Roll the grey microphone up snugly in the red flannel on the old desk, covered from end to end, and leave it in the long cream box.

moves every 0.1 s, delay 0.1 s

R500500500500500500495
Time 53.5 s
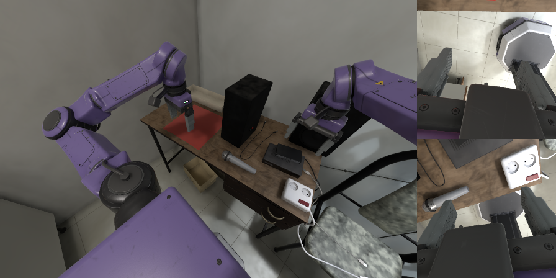C549 R584592329500600500570500429094e583533245 L479592355500600500570500429094e407568325

R498501495 L506503499500504500500
R496502487500499500489 L515507497500510500495
R492505476500498500500 L530515494500519500500
R488507464500497500489 L544522491500528500496
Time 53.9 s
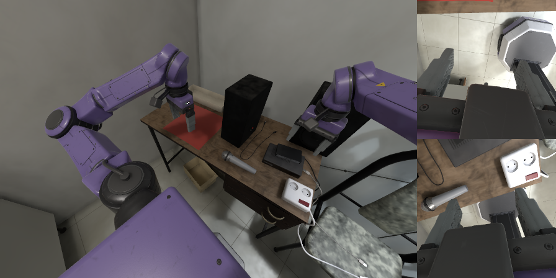C549 R583593326500600500571500429078e585531242 L482594354500600500564500423089e409569328

R486509456500497500500 L554527489500535500500
R484509451500496500490 L559530488500538500496
R483510449e515481460 L561531488500540500500
R482510449500496501489e513484461 L562532487500540499497
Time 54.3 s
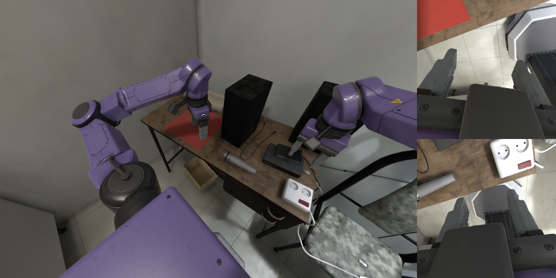C549 R579596312501600501573500432057e591524230 L500602351499600499530500405081e420571339

R482511449499496501500 L562531487500541499500
R483511449499496501489 L562531488500540499496
R483511449499496500500 L562532488501540499500
R483510449499496500495 L562532488501540499500
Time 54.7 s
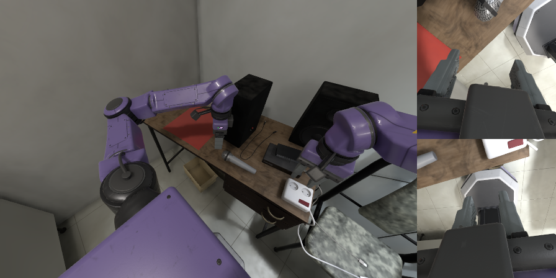C549 R573599296500600501576500435035e595520218 L519612347499600499486499401074e437575349

R485509454 L557535489501537499500e552517515
R487507462500497500500e505495473 L549539491500532499500e545520509
R491505474e502496482 L534542494500523499500
R495503486 L519541496500513499497
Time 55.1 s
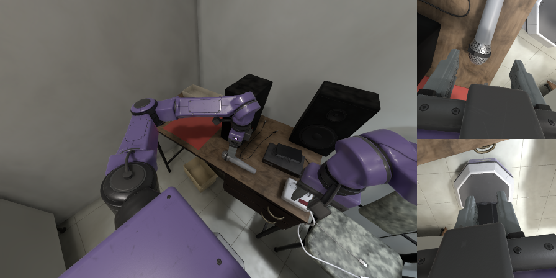C549 R569602283500600501578500438030e597519209 L535624344499600500452499413074e453581353

L508532498500505499497
L502519500
R500500499
hold
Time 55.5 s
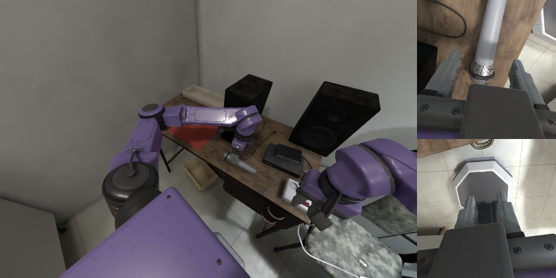C549 R568602281500600501578500438030e597519207 L537632343500600499448500415071e454584353

hold
L500500500
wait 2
L500509500500501500500
L499519500
L499527500
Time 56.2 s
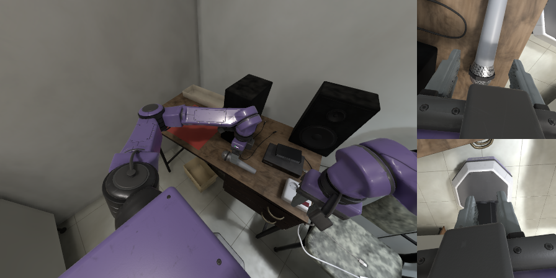C549 R568602281500600500578500438030e597519208 L537633344500600500447500415071e454585353

L498530500500501500500
L498530500
L498529500501502500500
L499521500
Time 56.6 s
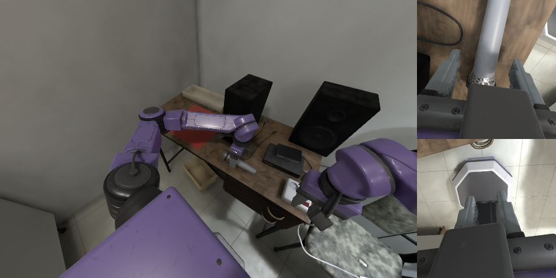C549 R568602281500600500578500438030e597519207 L537643344500600500447500415071e453588352

hold
hold
hold
hold
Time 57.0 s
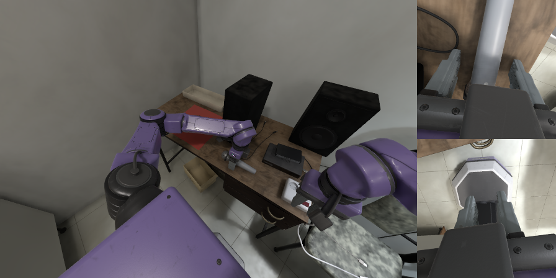C549 R568602281500600500578500438030e597519208 L536647344500600500446500416071e453589352

L500500500500500500460
L500500500500500500460
L500500500500500500460
L500500500500500500467
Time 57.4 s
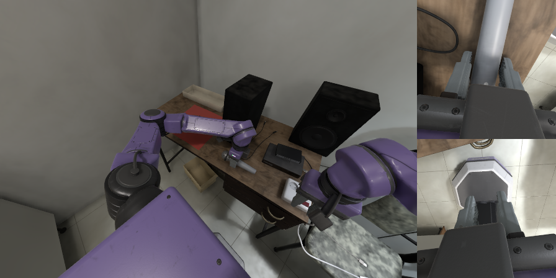C549 R568602281500600500578500438030e597519208 L536647344500600500446500416033e453589352

hold
hold
L499488498500499500500
L496477499500497500500
L485469506500492500500
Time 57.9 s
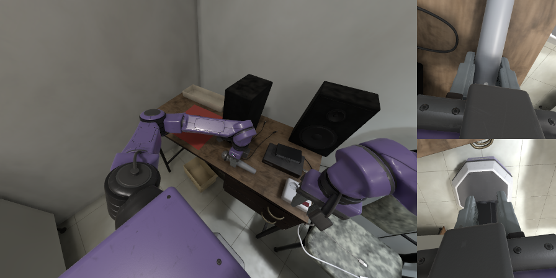C549 R568602281500600500578500438030e597519207 L536644343500600500446500416033e453588352

L471469515500487500500
L456477527500482500500
L446485536499479500500
L440492542499477500500
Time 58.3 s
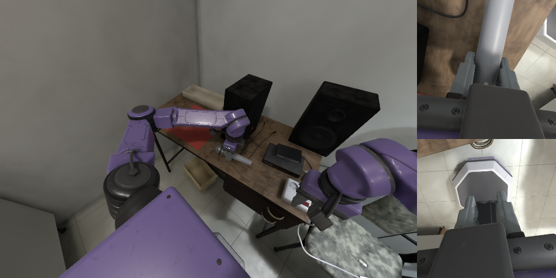C549 R568602281500600500578500438030e597519207 L525637350501600500461500408033e441583350

L438495544500476501500
L437496545500476501500
L437495545501476501500
L437495545500476500500
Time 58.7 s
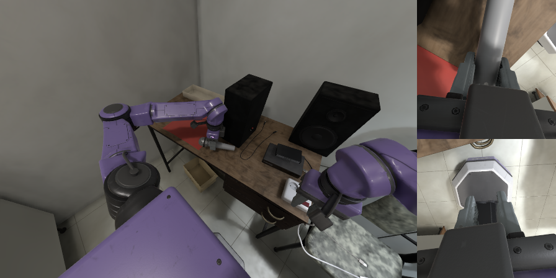C549 R568602281500600500578500438030e597519207 L505635364500600500486500401033e424577342

L438495545500476500500
L441496546500476500500
L447497548500475501500
L458499553500472501500
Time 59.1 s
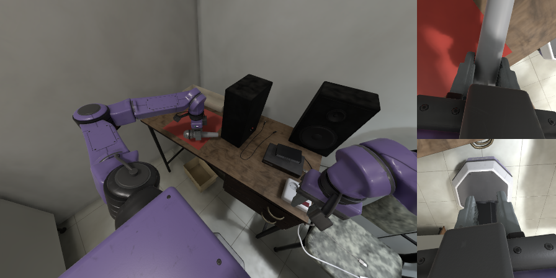C549 R568602281500600500578500438030e597519207 L487634379501600500513499401033e415572335

L471502557500468501500
L486504563501464500500
L499506567501461500500
L507509566501461500500e543520529
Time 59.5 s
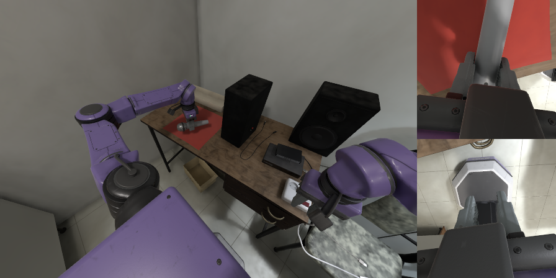C549 R568602281500600500578500438030e597519207 L479635398500600499548499412033e420574339

L511513560501463500500e546523528
L510519543501471500500e537519521
L507525525501479500500e524514512
L504525510501487500500e512511505
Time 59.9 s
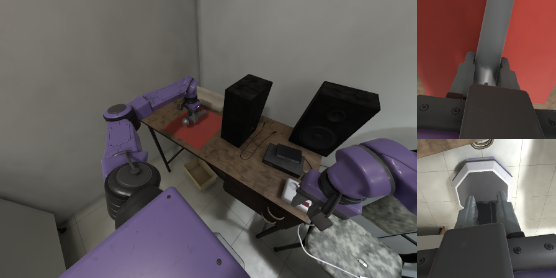C549 R568602281500600500578500438030e597519207 L482641414500600500575500434033e432580346

L503520503500492500500e506509501
L501513500e503504501
L501507499500498500500e502503501
hold
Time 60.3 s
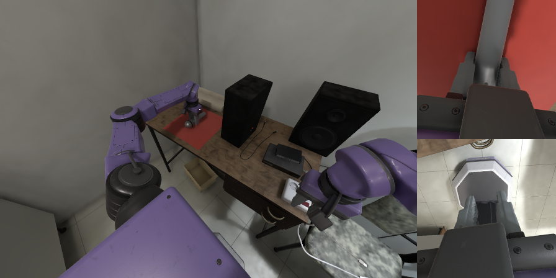C549 R568602281500600500578500438030e597519207 L482646415500600500580500440033e434582347

hold
hold
hold
hold
L500499500500500500529
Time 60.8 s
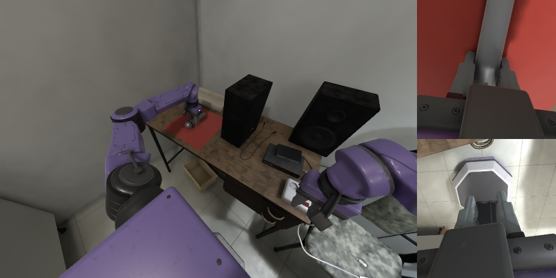C549 R568603281500600500578500438030e597519207 L482647415500600500580500440033e433583347

hold
hold
hold
hold
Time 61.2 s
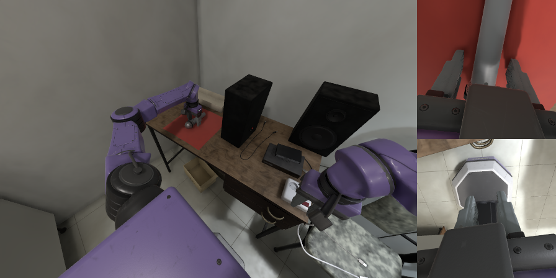C549 R568603281500600500578500438030e597519208 L482647415500600500580500440062e433583347

hold
L500488500
L501474499500501500500
L501455494500503500500
L502444485500507500500
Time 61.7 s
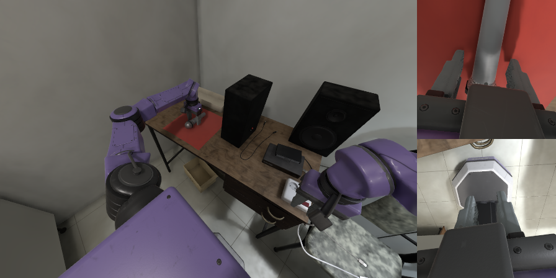C549 R568603281500600500578500438030e597519207 L482640414500600500579500439062e433581347

L504441469500515500500
L506445454500523500500
L508449443500529501500
L509453437500532501500
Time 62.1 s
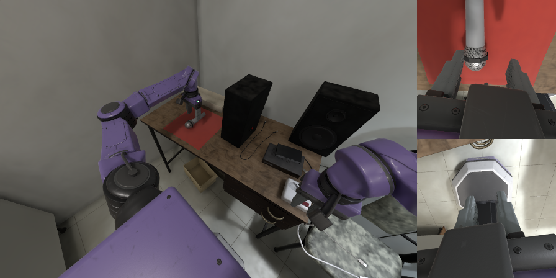C549 R568603281500600500578500438030e597519208 L484623403500600501565500424062e425575343

L512455436499533501500
L516457436499533500507
L522459437499532500500
L528461438499529500511
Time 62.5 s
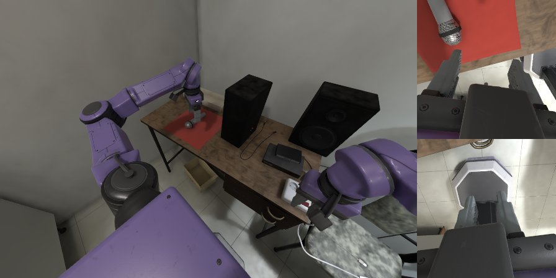C549 R568603281500600500578500438030e597519208 L489608383500600501535501406069e420572339

L534464440499527501500
L540466441499526501510
L545467443499525500500
L547469445499524500505
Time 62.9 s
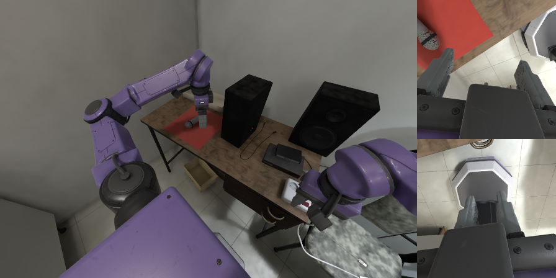C549 R568603281500600500578500438030e597519208 L500597365500600501507501400089e425572343

L542473452499521500500
L534479461499517500500
L521487476
hold
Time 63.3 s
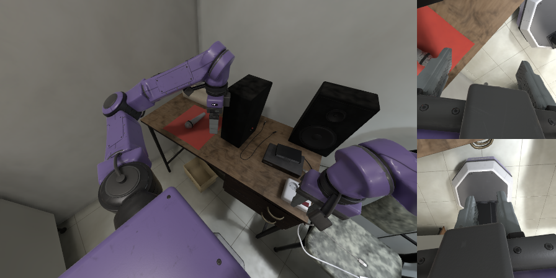C549 R568603281500600500578500438030e597519208 L512590352500600500487500401094e435570348

L504498496500502500500
hold
hold
hold
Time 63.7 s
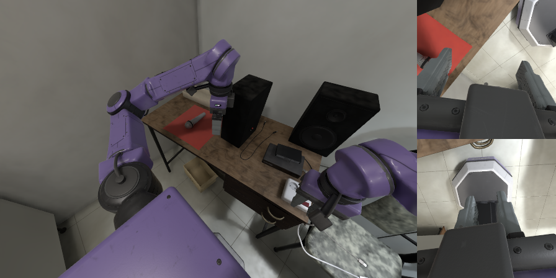C549 R568603281500600500578500438030e597519208 L513589351500600500485500401094e437569349

B500500502
B500500506
B500500514
B500500522
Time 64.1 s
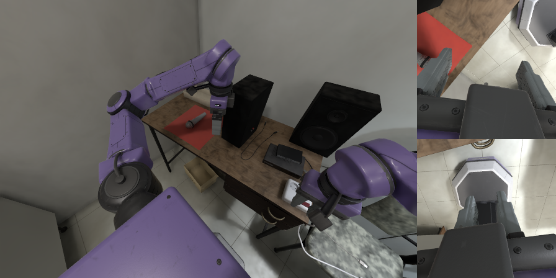C549 R568603281500600500578500438030e597519208 L513589351500600500485500401094e437569349

L499500500 B500500530
R499500501 B500500537
B500500544
L499500500 B500500550
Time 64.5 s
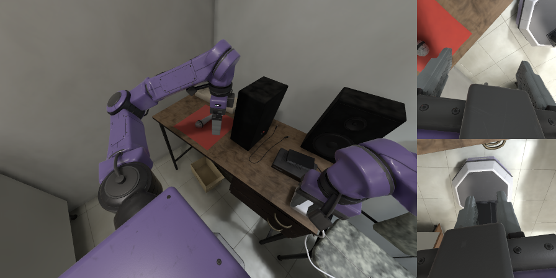C549 R568603281500600500578500438030e597519208 L513589351500600500485500401094e437569349

B500500556
B500500561
L499499500 B500500567
B500500572
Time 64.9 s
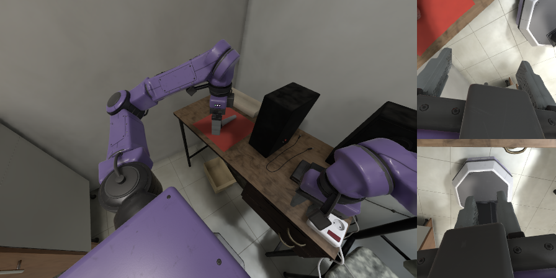C549 R568603282500600500578500438030e597519208 L513589351500600500485500401094e436569349

B500500576
R499500500 L499500500 B500500579
B500500583
B500500586
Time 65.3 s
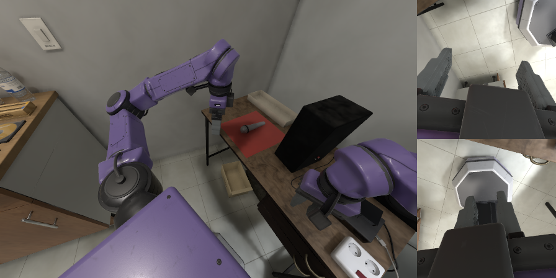C549 R568603282500600500578500438030e597519208 L512589351500600500485500401094e436569349

B500500587
B500500588
L500500499500499500500 B500500589
B500500589
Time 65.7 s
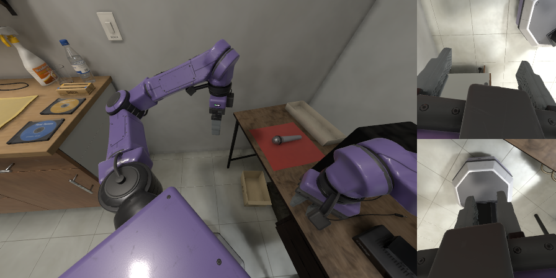C549 R568603282500600500578500438030e597519208 L512589351500600500486500401094e436569349

B500500588
B500500587
B500500585
B500500582
